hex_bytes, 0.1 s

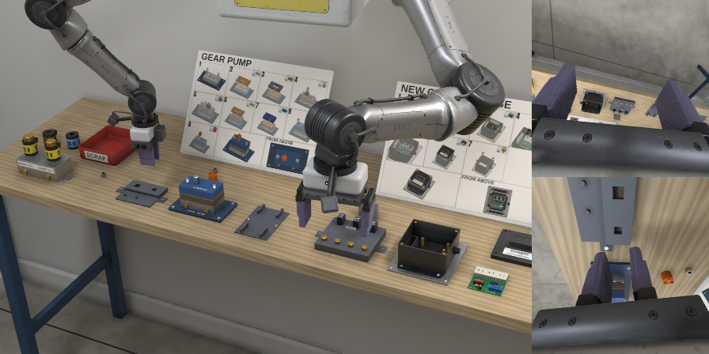R -354 1098 1988, 0 100 -1, 25 1 97, 23. L 80 792 1194, 0 100 0, -94 0 34, 94. Base. Camera 1206, -2 51 86, 100 4 0

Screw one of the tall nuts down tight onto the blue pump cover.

9538798597FD7FD795C02800800800800800800000800800800
